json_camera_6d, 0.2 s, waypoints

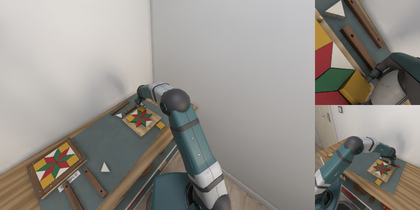R -126 18 873, 29 64 71, -75 -31 58, 29, tips 15 15 125, 15 76 125, 7 43 69. Base. Camera 680, 0 -71 -71
{"arm": {"position": [-0.126, 0.018, 0.873], "rotation": [-0.591, 0.704, -0.393, -0.754, -0.308, 0.580], "gripper": 0.029, "thumb": [0.015, 0.015, 0.125], "index": [0.015, 0.076, 0.125], "middle": [0.007, 0.043, 0.069]}, "base": [0.000, 0.000, 0.000]}

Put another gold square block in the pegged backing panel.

{"arm": {"position": [-0.126, 0.021, 0.873], "rotation": [-0.591, 0.704, -0.393, -0.753, -0.308, 0.582], "gripper": 0.015, "thumb": [0.015, 0.020, 0.124], "index": [0.016, 0.072, 0.125], "middle": [0.007, 0.043, 0.069]}, "base": [0.000, 0.000, 0.001]}
